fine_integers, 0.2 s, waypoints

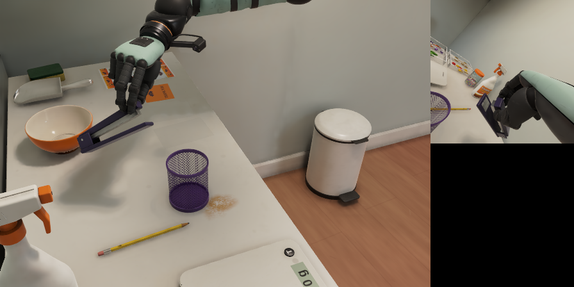R 170 -453 1019, 37 -42 -83, 69 -47 55, 17, tips 15 30 124, 22 62 126, 5 62 125, -12 42 56, -28 39 51. Base. Camera 847 -526 1430, -76 26 -60, 33 94 0
16951,-45307,101875,22912,11481,2028,1733,1512,2997,12405,2180,6228,12556,500,6230,12521,-1169,4197,5608,-2755,3925,5122,0,0,0

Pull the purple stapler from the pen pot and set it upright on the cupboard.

16497,-46116,99722,22422,12656,209,271,1916,6482,10892,1982,4346,11836,500,4558,11709,-1152,4160,5626,-2722,3894,5197,-12,22,5
